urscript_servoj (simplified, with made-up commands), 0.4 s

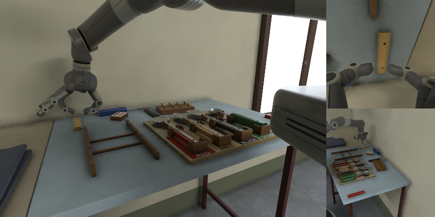R joints -57 69 -7 40 -9 65 -79, 539 688 51, 15 24 -96, -41 90 16, 30, tips 0 -28 157, 30 124 157, 0 25 160, -30 125 157. Torso joints 718. Camera -166 371 248, 97 -2 -26, -3 -100 -2
servoj([-0.9957, 1.2085, -0.1165, 0.6898, -0.1550, 1.1309, -1.3838])
rq_move(205)
set_thumb([0.000, -0.028, 0.157])
set_index([0.030, 0.124, 0.157])
set_middle([0.000, 0.025, 0.160])
set_ring([-0.030, 0.125, 0.157])
set_torso([0.718])

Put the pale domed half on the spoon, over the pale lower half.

servoj([-0.9958, 1.3110, -0.1202, 0.5310, -0.1674, 1.1805, -1.3807])
rq_move(206)
set_thumb([0.000, -0.028, 0.158])
set_index([0.030, 0.124, 0.158])
